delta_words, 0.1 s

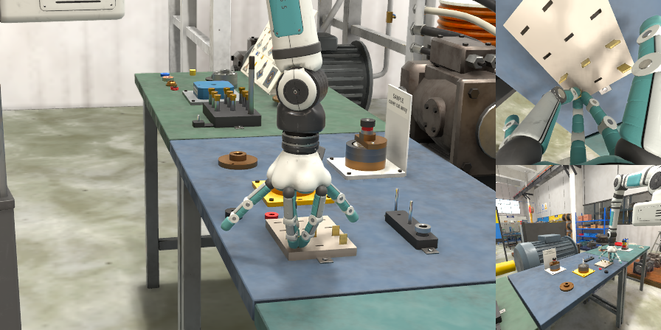R 90 507 1281, 0 100 0, 23 0 -97, 2, tips 0 -9 147, 112 -36 130, 7 7 150, -6 7 150, -111 -36 130. Base. Camera 542, 1 29 96, 100 -2 0

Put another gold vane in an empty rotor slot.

R right 0 close 2t500503498i495501504m496497495r504497494l505502504
